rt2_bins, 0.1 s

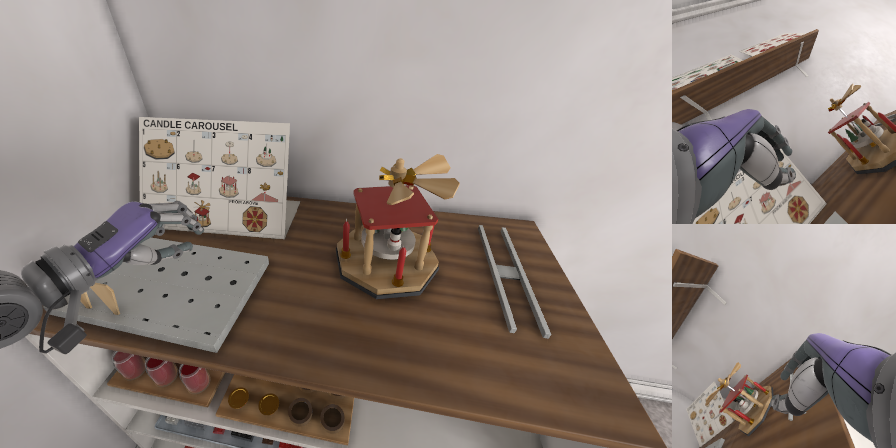R 437 -456 1020, 32 93 -18, 95 -33 1, 15, tips 15 26 125, 15 68 126, 7 43 74, -10 41 66. L 516 308 1009, 73 -30 -62, -54 32 -78, 18, tips 15 -31 124, 23 -64 125, 6 -64 125, -10 -40 66. Base. Head 9 36. Camera 177 14 1315, 80 12 -59, 15 -99 0

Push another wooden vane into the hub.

0 128 128 128 128 128 128 215 128 128 128 128 128 128 128 128 128 128 128 128 126 140 125 136 142 133 206 128 128 128 128 128 128 128 128 128 128 128 128 128 128 128 128 128
